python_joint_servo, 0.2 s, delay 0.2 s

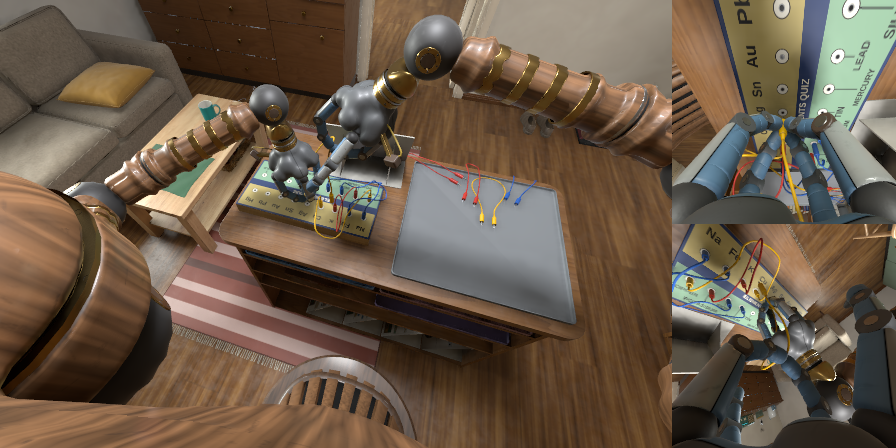R joints 23 87 -81 111 92 -64 -3, 569 189 287, 0 57 -82, 0 82 57, 0, tips 0 -7 166, 117 0 177, 0 8 163, -116 0 177. L joints 68 63 -86 119 75 -96 -86, 579 269 83, 0 -22 -98, 70 70 -15, 5, tips 0 13 178, 16 0 178, 0 -12 177, -9 1 177. Torso joints 291. Base. Camera 105 23 722, 52 17 -83, 31 -95 0
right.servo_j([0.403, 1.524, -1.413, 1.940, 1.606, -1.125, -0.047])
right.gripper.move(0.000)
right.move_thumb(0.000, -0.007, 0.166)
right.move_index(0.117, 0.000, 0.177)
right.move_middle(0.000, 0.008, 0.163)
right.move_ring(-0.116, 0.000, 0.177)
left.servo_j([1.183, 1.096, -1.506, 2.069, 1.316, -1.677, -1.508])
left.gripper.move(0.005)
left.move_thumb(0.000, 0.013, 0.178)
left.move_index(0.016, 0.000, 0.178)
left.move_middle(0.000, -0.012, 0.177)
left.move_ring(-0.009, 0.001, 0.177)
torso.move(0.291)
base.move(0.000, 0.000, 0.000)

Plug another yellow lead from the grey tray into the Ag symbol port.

right.servo_j([0.411, 1.513, -1.418, 1.945, 1.598, -1.119, -0.052])
right.move_thumb(0.000, -0.002, 0.162)
right.move_index(0.126, 0.000, 0.172)
right.move_middle(0.000, 0.003, 0.160)
right.move_ring(-0.126, 0.000, 0.172)
left.servo_j([1.181, 1.097, -1.514, 2.070, 1.301, -1.677, -1.503])
left.gripper.move(0.000)
left.move_thumb(0.000, -0.005, 0.167)
left.move_index(-0.011, 0.000, 0.160)
left.move_middle(0.000, 0.013, 0.160)
left.move_ring(0.016, 0.000, 0.160)
